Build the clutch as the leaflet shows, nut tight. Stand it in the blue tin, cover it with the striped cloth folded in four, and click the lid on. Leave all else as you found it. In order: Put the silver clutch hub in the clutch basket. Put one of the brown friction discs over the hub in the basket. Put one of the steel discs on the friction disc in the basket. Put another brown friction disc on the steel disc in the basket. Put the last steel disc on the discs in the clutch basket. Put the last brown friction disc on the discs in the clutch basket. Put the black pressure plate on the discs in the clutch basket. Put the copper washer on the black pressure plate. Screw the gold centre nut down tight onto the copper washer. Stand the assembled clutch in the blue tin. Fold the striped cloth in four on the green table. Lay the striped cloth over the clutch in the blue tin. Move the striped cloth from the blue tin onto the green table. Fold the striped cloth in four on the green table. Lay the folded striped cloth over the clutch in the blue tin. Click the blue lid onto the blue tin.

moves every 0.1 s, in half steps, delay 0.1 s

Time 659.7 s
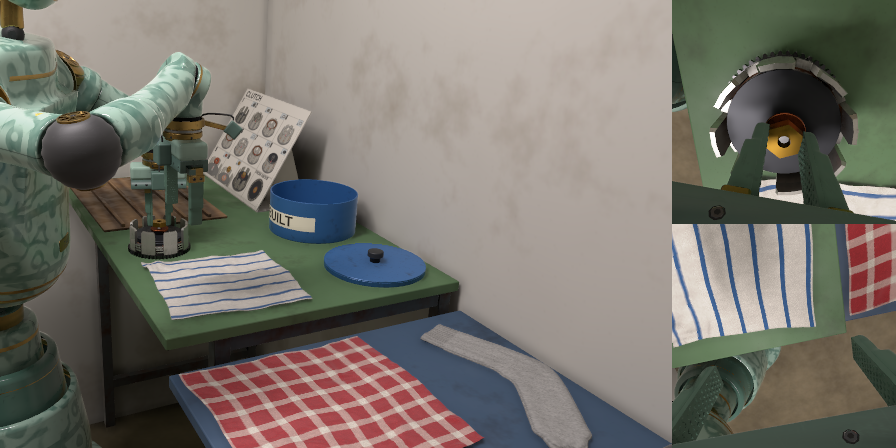C519 R446592517500600500550500413110e429551449 L419622587501600500599499511026e413589656

L498500500500608500500
L498500500500600500500
L498500500500564500500
L500500500500524500500
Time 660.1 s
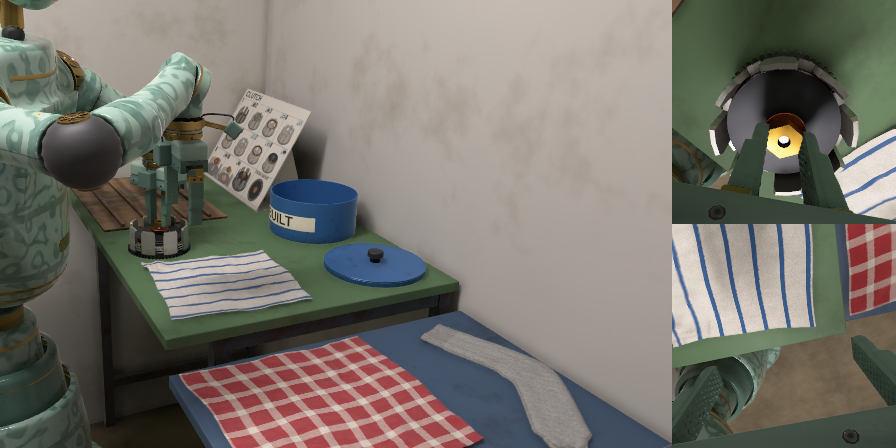C519 R446592517500600500550500413110e429551449 L419622587501600500586499448026e412591655

hold
L500500500500500500500
L500500500500500500512
hold
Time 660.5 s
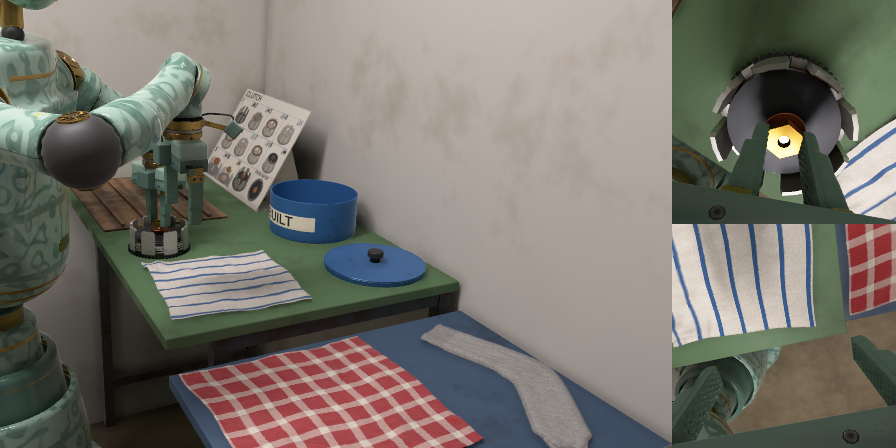C519 R445592517500600500550500413110e429551449 L419622587501600500585499447038e412591655

hold
L498498500
L498498500500492500500
L498498500500456500500
L500500500500414500500e509480507
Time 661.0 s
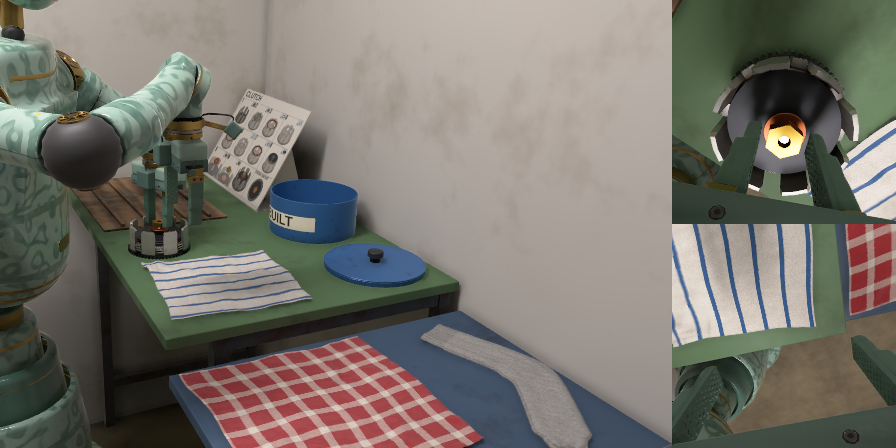C519 R445592517500600500550500413110e429551449 L419622587501600500587499451038e412590655

L500500500500392500500
L498498500500388500500
L500498500500390500500e511468509
L500498500500390500500
